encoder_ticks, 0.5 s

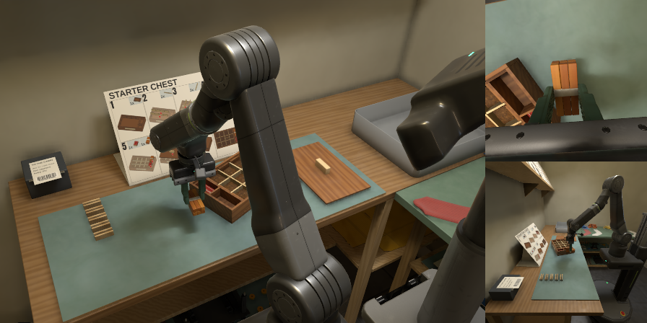R joints -13 35 95 1 51 18, 513 39 955, 0 1 -100, 8 100 1, 33. Torso joints 485. Base. Camera -312 363 1741, 69 -40 -60, -48 -88 2
1900,2444,3126,2054,2623,2247,33,485,0,0,2048

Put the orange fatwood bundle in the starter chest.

2039,2476,3097,2050,2619,1880,23,485,0,0,2048
